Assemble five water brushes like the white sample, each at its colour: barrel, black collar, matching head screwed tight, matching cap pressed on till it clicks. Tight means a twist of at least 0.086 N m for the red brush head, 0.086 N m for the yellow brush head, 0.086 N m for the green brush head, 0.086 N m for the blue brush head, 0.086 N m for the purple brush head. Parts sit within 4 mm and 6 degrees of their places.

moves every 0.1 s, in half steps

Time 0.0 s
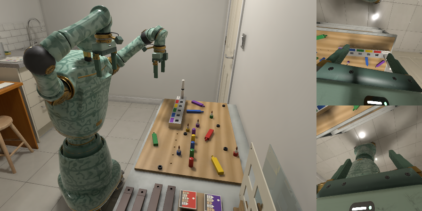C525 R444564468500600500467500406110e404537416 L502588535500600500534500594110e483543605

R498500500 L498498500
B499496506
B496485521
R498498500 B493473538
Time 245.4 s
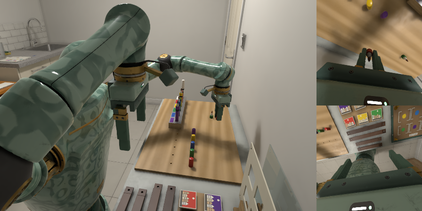C525 R486564349499600500480500402110e453537291 L568616461501600500493500600018e508562501

L461460594
L463464592
L463466592
L462466596
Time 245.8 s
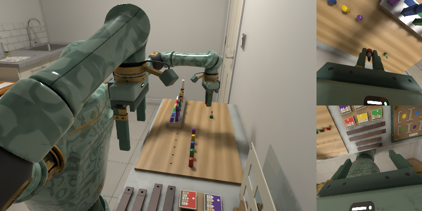C525 R486564349499600500480500402110e453537291 L560609482501600500493500600018e497562515

L462468596500502500500
L462472596
L462474596
L460476599
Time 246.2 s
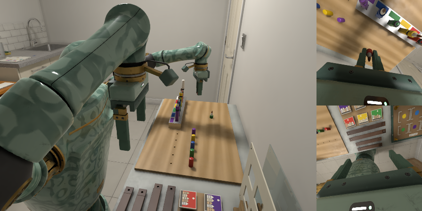C525 R486564349499600500480500402110e453537291 L552602502501600499494501600018e486565525

L460480599
L460484599
L460490601
L462496600e471536522
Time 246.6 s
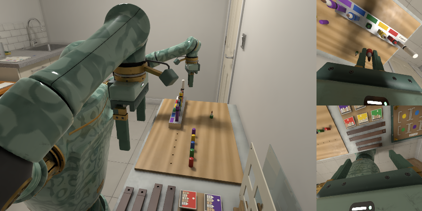C525 R486564349499600500480500402110e453537291 L544599524501600499494501600018e477571531

L462508598
L461522594
L469538578
L475552560
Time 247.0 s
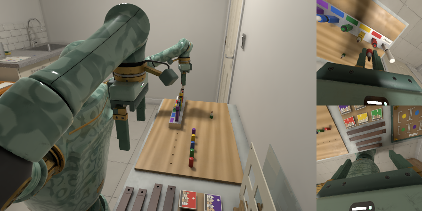C525 R486564349500600500480500402110e453537291 L537606542501600499494501600018e471579535

L486550535
L493538516
L498520504
hold
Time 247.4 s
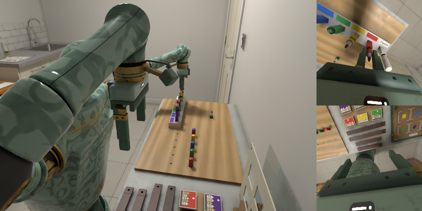C525 R486564349499600500480500402110e453537291 L536613545501600500494500600018e468583536

hold
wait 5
L502502500
L506508502500500502500
L506512502
